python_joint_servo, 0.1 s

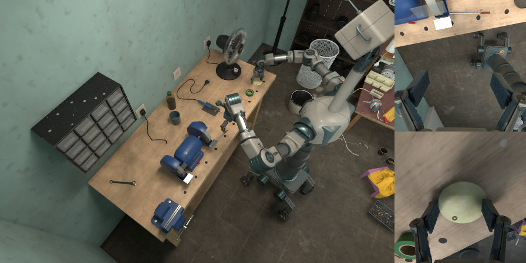R joints 90 29 -102 71 -88 78 -115, 595 -195 11, 0 -2 -100, -40 -92 2, 70. L joints 6 117 17 111 123 -98 27, 336 422 322, 0 0 -100, 0 -100 0, 96. Torso joints 366. Base. Camera -110 1017 1472, 40 -32 -86, -68 -74 -4
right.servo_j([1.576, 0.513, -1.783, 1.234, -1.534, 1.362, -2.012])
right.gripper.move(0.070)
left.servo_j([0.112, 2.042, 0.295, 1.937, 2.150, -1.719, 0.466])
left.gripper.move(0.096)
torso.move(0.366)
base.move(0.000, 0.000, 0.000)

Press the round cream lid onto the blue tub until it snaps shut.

right.servo_j([1.562, 0.521, -1.783, 1.233, -1.534, 1.343, -2.021])
right.gripper.move(0.066)
left.servo_j([0.104, 2.049, 0.300, 1.934, 2.154, -1.716, 0.465])
